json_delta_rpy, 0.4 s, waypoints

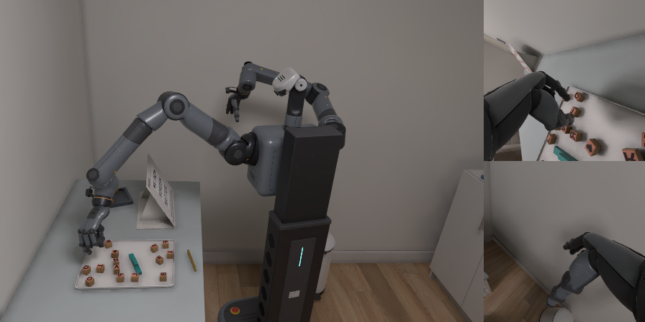R 497 85 331, 0 0 -100, 100 0 0, 96, tips 17 -13 122, 29 106 123, 6 107 125, -18 107 121. L -74 732 85, -18 -17 -97, 75 -66 -2, 16, tips 16 -24 124, 26 -69 125, 6 -44 75, -13 -40 66. Base. Camera -1256 693 959, 85 -32 -42, -32 -94 8

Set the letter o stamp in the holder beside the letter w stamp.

{"right": {"position": {"x": 0.4, "y": 0.0, "z": 0.0}}, "left": {"position": {"x": -86.6, "y": 17.4, "z": -23.5}, "rotation": {"roll": -0.5, "pitch": 3.0, "yaw": 4.2}, "thumb": {"thumb_x": 0.1, "thumb_y": 0.2, "thumb_z": 0.0}, "index": {"index_x": -0.4, "index_y": 0.7, "index_z": 0.0}, "middle": {"middle_x": 0.0, "middle_y": 0.1, "middle_z": 0.0}, "ring": {"ring_x": -0.1, "ring_y": 0.1, "ring_z": -0.5}}, "base": {"forward": 0.1, "left": 0.0, "turn_left": 0.0}}
